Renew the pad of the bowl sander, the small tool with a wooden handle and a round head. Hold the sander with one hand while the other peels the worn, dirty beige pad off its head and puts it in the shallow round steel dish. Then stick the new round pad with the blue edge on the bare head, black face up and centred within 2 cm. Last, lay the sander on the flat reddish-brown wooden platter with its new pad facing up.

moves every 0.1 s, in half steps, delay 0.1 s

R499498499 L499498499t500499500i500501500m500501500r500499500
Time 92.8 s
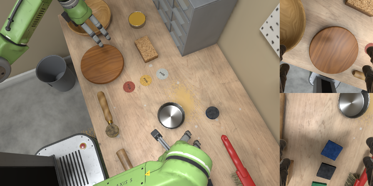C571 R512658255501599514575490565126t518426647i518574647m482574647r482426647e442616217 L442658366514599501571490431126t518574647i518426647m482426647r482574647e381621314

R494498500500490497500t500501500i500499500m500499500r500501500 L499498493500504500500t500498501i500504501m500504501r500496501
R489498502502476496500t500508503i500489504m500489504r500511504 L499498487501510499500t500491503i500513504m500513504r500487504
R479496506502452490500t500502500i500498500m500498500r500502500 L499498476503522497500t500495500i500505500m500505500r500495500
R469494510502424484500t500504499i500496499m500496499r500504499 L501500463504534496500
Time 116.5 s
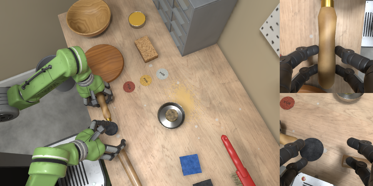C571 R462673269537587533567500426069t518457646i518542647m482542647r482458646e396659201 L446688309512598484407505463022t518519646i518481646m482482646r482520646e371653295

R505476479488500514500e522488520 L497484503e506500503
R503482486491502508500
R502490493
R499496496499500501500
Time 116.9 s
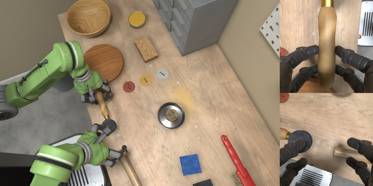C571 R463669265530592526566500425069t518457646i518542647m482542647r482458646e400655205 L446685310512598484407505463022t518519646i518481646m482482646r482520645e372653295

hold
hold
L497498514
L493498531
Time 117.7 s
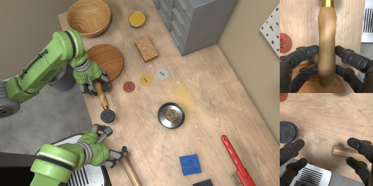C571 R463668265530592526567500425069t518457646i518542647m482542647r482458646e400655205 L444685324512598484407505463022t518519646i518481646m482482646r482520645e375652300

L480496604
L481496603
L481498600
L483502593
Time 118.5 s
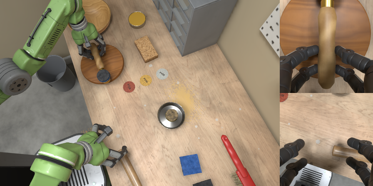C571 R463668265530592526567500425069t518457646i518542647m482542647r482458646e400655205 L438688362511598483407505463022t518519646i518481646m482482646r482520645e381648317

L498510504e500504503
L499506499t500480492i500528487m500528487r500474490e500500500
Lt500493498i500510497m500510497r500491498e500500500
Lt500501500i500499500m500499500r500501500
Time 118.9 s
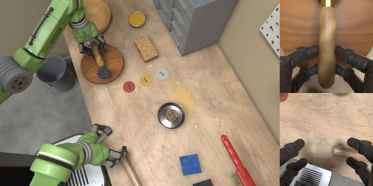C571 R463668265530592526567500425069t518457646i518542647m482542647r482458646e400655205 L438690363512598484407505463022t518519646i518481646m482482646r482520646e381648318

Lt500501500i500499500
L497504497t500502500i500499500m500499500r500502500
Lt500502500i500499500m500499500r500503501
Lt500506500i500494500m500494500r500507501
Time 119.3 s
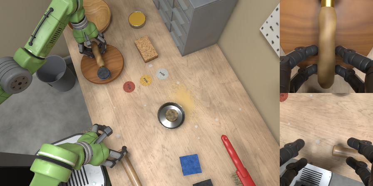C571 R463668265530592526567500425069t518457646i518542647m482542647r482458646e400655205 L438690363512598484407505463028t518522646i518478647m482479647r482521645e381649318

Lt500507500i500491499m500491499r500511501
Li500492500m500491500r500514502
Lt500503500i500496500m500495500r500514502
Lm500499500r500513502
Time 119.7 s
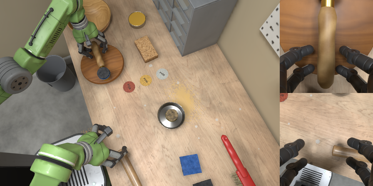C571 R463668265530592526567500425069t518457646i518542647m482542647r482458646e400655205 L438690363512598484407505463043t518529646i518470647m482470646r482527645e381649318

Lr500512502
Lr500512502
L497504497
Lr500510502
L497504497t500503500i500498500m500497500r500512502
L496498498r500512502
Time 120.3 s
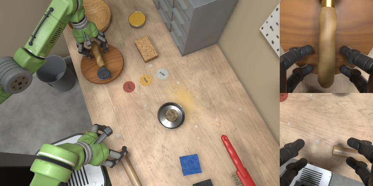C571 R463668265530592526567500425069t518457646i518542647m482542647r482458646e400655205 L438690364512598484407505463043t518529646i518470647m482470646r482532646e381648318

L494490500t500503500i500497500r500513502
L493472501500498497500t500506500i500493500m500494500r500514500
L494450503502500496500t500504500i500496500m500496500r500502499
L497434503503500492500t500507500i500493500m500493500r500498499
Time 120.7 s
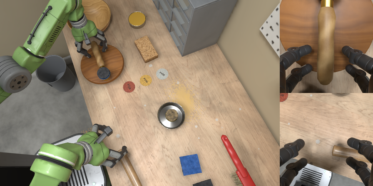C571 R463668265530592526567500425069t518457646i518542647m482542647r482458646e400655205 L437684364513598484407507463055t518535646i518465647m482465646r482547647e380645318

L497426503505500487500r500494499
L496436501505500487500r500495500
L497456500503500492500e496488501
L500476500e501498504
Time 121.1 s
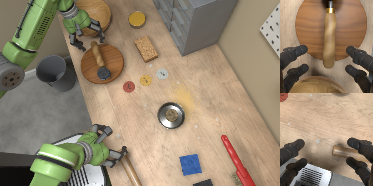C571 R463668265530592526567500425069t518457646i518542647m482542647r482458646e400655205 L437672365521597488408515463063t518540646i518461647m482461646r482541647e378640317

hold
hold
hold
hold
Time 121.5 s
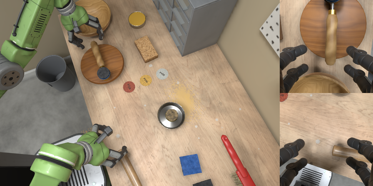C571 R463668265530592526567500425069t518457646i518542647m482542647r482458646e400656205 L437671365521597488408515463063t518540646i518460647m482460646r482540647e379640318

hold
hold
hold
hold
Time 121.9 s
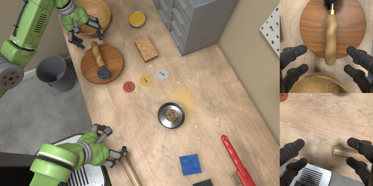C571 R463668265530592526567500425069t518457646i518542647m482542647r482458646e400656205 L437671365521597488408515463063t518540646i518460647m482460646r482540647e379640318

hold
hold
hold
hold
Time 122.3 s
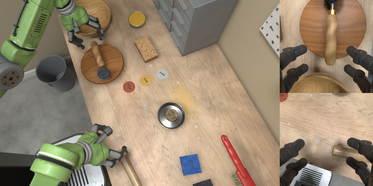C571 R463668265530592526567500425069t518457646i518542647m482542647r482458646e400656205 L437671365521597488408515463063t518540646i518460647m482460646r482540647e379640318

done
